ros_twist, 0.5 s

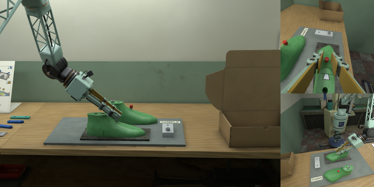R 847 -332 115, 1 -77 -64, -100 -1 -1, 28. Base. Camera -767 -541 662, 96 6 -27, 6 -100 -1

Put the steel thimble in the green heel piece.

twist: {linear: {x: 0.000, y: -0.063, z: 0.028}, angular: {x: -0.03, y: 0.00, z: -0.02}}
gripper: {position: 0.044}
cmd_vel: {linear: {x: 0.000, y: 0.000}, angular: {z: 0.000}}
